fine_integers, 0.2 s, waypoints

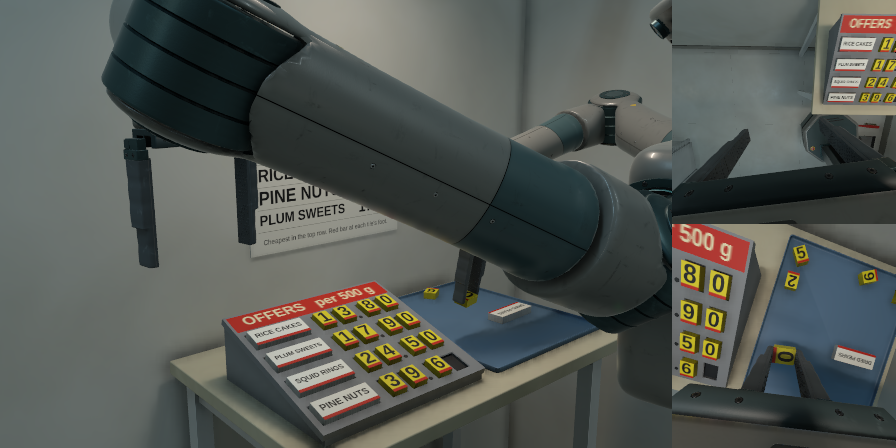R 534 -232 108, 19 -4 -98, 1 -100 4, 39. L 500 417 336, 0 0 -100, 0 -100 0, 128. Base. Camera -121 850 510, 67 -72 -20, -73 -68 -2
53354,-23223,10819,30896,163,2997,3896,50013,41723,33552,31410,10,-41,12800,0,0,0

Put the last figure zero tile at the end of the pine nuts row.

48941,-16138,10930,29067,8416,3299,3303,50015,41726,33564,31407,8,-16,12800,-2,4,0
